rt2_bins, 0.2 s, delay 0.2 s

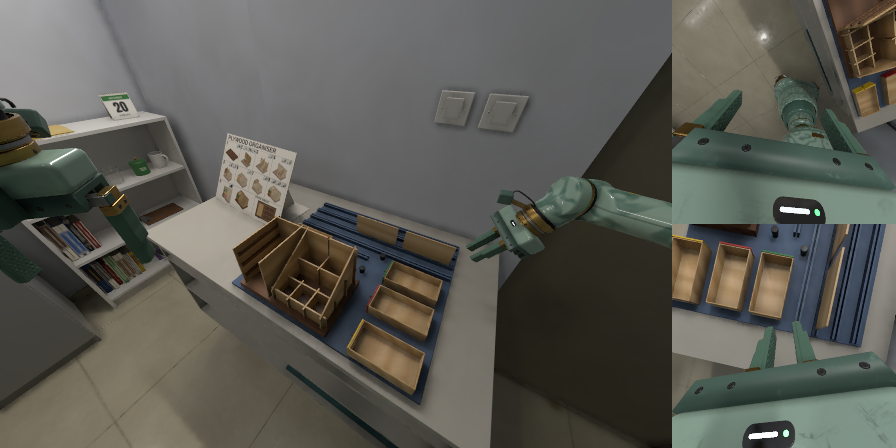R 457 -454 159, 29 47 -83, 92 -38 10, 24. L 402 219 361, 0 0 -100, 0 -100 0, 110. Base. Head -14 38. Camera 154 -21 555, 77 -19 -61, -24 -97 0

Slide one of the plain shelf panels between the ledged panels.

0 138 116 118 146 124 110 199 128 128 128 128 128 128 0 128 128 128 128 128
